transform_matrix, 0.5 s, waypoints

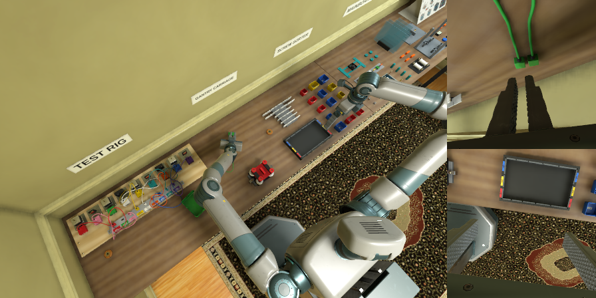R 438 -460 402, 0 0 -100, 0 -100 0, 128. L 803 -116 54, 59 -56 -58, 69 73 0, 13. Base. Camera 294 326 1353, 32 -23 -92, -58 -81 0
right matrix: 1.000 0.002 -0.004 0.438 0.002 -1.000 0.001 -0.460 -0.004 -0.001 -1.000 0.402; gripper: 0.128
left matrix: -0.418 0.688 0.593 0.803 0.399 0.725 -0.561 -0.116 -0.817 0.002 -0.577 0.054; gripper: 0.013
base: 0.000 0.000 0.000

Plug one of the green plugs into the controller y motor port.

right matrix: 1.000 0.002 -0.003 0.439 0.002 -1.000 0.000 -0.460 -0.003 0.000 -1.000 0.402
left matrix: -0.421 0.682 0.598 0.803 0.395 0.731 -0.556 -0.114 -0.817 0.002 -0.577 0.021
